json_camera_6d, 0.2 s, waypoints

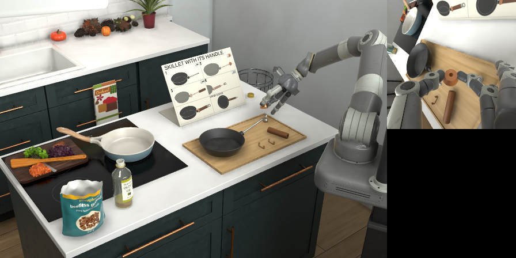R 336 -121 2376, -73 66 17, 35 14 93, 24, tips 0 -26 175, 30 99 175, 0 21 178, -30 99 175. Base. Camera 2099, 0 -87 -49
{"arm": {"position": [0.336, -0.121, 2.376], "rotation": [-0.583, -0.740, 0.335, 0.349, 0.144, 0.926], "gripper": 0.024, "thumb": [0.000, -0.026, 0.175], "index": [0.030, 0.099, 0.175], "middle": [0.000, 0.021, 0.178], "ring": [-0.030, 0.099, 0.175]}, "base": [0.000, 0.000, 0.000]}

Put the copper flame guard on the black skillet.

{"arm": {"position": [0.340, -0.124, 2.368], "rotation": [-0.476, -0.682, 0.555, 0.495, 0.314, 0.810], "gripper": 0.009, "thumb": [0.000, -0.014, 0.171], "index": [0.030, 0.098, 0.175], "middle": [0.000, 0.002, 0.170], "ring": [-0.030, 0.096, 0.176]}, "base": [0.000, 0.000, 0.000]}
